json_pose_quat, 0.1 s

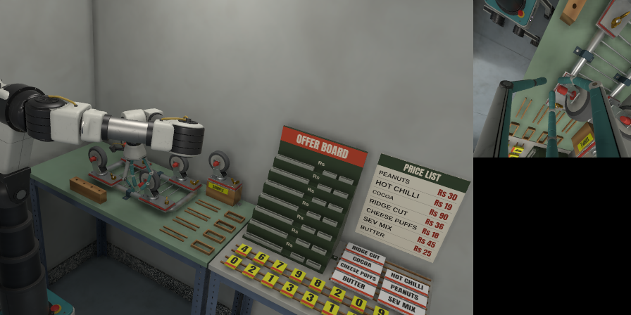R 385 -215 125, 9 0 -100, 100 -1 9, 28, tips 0 -20 200, 18 10 200, -17 10 199. Base. Camera -636 -1120 981, 81 39 -45, 49 -86 13
{"arm": {"position": [0.385, -0.215, 0.125], "rotation": [0.031, 0.709, 0.704, 0.029], "gripper": 0.028, "thumb": [0.000, -0.020, 0.200], "index": [0.018, 0.010, 0.200], "middle": [-0.017, 0.010, 0.199]}, "base": [0.000, 0.000, 0.000]}

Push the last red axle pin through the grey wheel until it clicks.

{"arm": {"position": [0.386, -0.215, 0.125], "gripper": 0.018, "thumb": [0.000, -0.014, 0.200], "index": [0.014, 0.008, 0.200], "middle": [-0.013, 0.008, 0.200]}}
